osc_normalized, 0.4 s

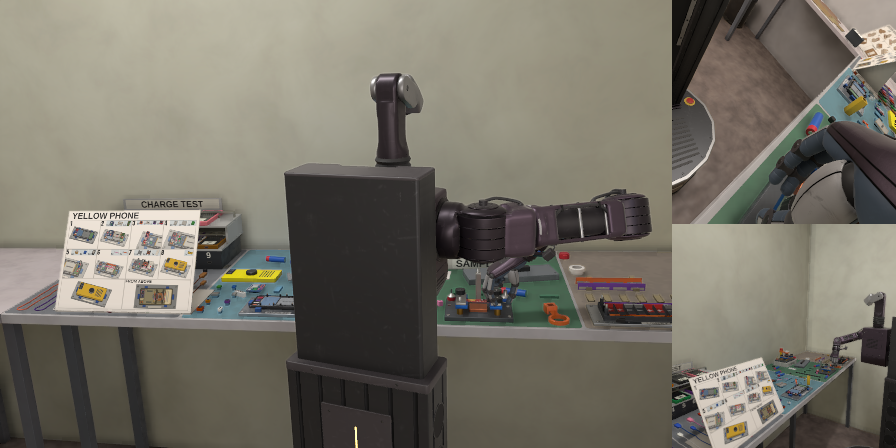R 408 -126 58, 1 0 -100, -42 91 0, 20, tips 14 23 104, 20 56 105, 5 55 105, -8 34 55, -18 33 50. Base. Camera -1102 -452 669, 86 43 -26, 43 -90 -5

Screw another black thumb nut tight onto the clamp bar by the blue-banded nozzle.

[0.247, 0.140, 0.001, 0.000, 0.000, 0.000, 0.53, 0.000, 0.000, 0.000, 0.000, 0.000, 0.000, -0.001, -0.010, -0.006, 0.000, 0.000, 0.000, 0.000, 0.000, 0.000, 0.000, 0.000, 0.000]
